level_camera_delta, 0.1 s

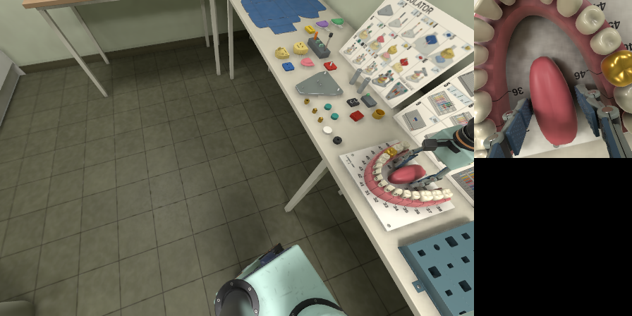R 563 574 269, 0 100 0, -28 0 96, 63. Base. Camera 614, 0 87 49, 100 0 0

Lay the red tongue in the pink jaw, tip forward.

R499477500 B500500500
